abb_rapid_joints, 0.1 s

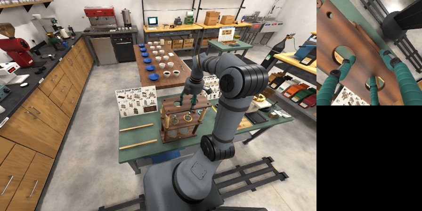R joints 60 -57 8 102 -24 82 -117, 445 -155 429, 0 0 -100, -100 0 0, 77. Torso joints 878. Base. Camera 18 151 952, 66 -16 -73, -23 -97 0
MoveAbsJ [60.3,-56.8,8.4,102.3,-23.5,82.1,-116.8], vmax, fine, tool0;
g_MoveTo 76.6;
Set_torso [878.1];
Set_base [0.0,0.0,0.0];

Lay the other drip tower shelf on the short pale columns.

MoveAbsJ [60.6,-57.6,8.9,104.8,-22.1,78.2,-114.9], vmax, fine, tool0;
g_MoveTo 65.4;
Set_base [0.0,-0.1,0.0];
